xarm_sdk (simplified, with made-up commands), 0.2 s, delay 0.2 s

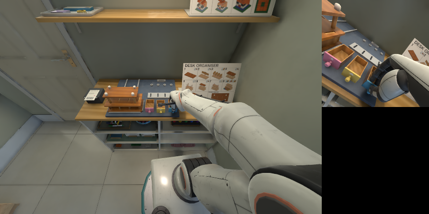R 487 2 68, 10 -1 -100, 99 -11 10, 9, tips 21 51 176, 34 82 178, 9 80 178, -14 57 94, -30 56 84. Base. Camera 17 147 656, 64 -8 -77, -12 -99 0
arm.set_servo_cartesian([487.3, 2.4, 68.4, 174.3, 0.1, 83.4])
arm.set_gripper_position(56)
arm.move_thumb(21.3, 51.1, 176.4)
arm.move_index(33.5, 82.5, 177.8)
arm.move_middle(9.2, 80.2, 177.7)
arm.move_ring(-13.7, 57.0, 94.0)
arm.move_little(-30.2, 55.9, 84.1)
base.move(0.0, 0.0, 0.0)

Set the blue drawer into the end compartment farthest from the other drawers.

arm.set_servo_cartesian([487.4, 2.3, 68.4, 174.3, 0.1, 83.4])
arm.set_gripper_position(0)
arm.move_thumb(21.3, 54.4, 176.5)
arm.move_index(33.5, 75.8, 177.8)
arm.move_middle(9.2, 75.5, 178.0)
arm.move_ring(-13.8, 56.9, 93.3)
arm.move_little(-29.9, 55.9, 84.1)
base.move(0.0, 0.1, 0.0)
